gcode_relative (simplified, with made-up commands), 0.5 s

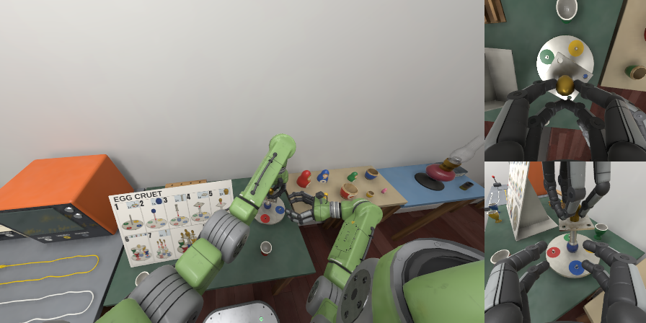R 444 -275 917, 46 79 -41, 86 -51 0, 54, tips 18 -35 146, 18 35 146, -18 35 147, -18 -35 146. L 498 -204 954, -1 0 -100, 7 -100 0, 21, tips 18 18 146, 18 -19 146, -18 -4 145, -18 5 145. Base. Camera 117 -17 1528, 71 -11 -69, -16 -99 0

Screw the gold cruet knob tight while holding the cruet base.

T1 G91 G1 X-1.2 Y0.4 Z1.0 A0.0 B0.0 C0.0 S57.6
T1 M100 (thumb) 0.0 -1.8 0.0
T1 M100 (index) 0.0 1.7 0.0
T1 M100 (middle) 0.0 1.6 -0.3
T1 M100 (ring) 0.0 -2.1 0.0
T2 G91 G1 X-0.6 Y-0.8 Z-4.3 A0.2 B-0.1 C-0.7 S6.8
T2 M100 (thumb) 0.5 16.5 10.9
T2 M100 (index) -2.0 -23.3 18.0
T2 M100 (middle) 0.0 -19.6 20.5
T2 M100 (ring) 0.0 20.5 19.7
